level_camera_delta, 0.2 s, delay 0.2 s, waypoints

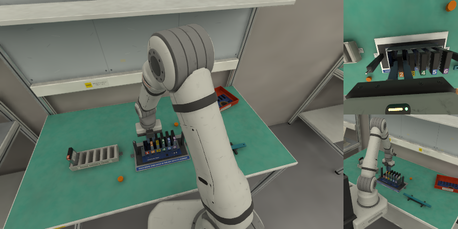R -104 663 450, 0 100 0, 97 0 24, 13. Base. Camera 775, 0 73 68, 100 0 0

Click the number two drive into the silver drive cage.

R499514501500499499487 B500500500
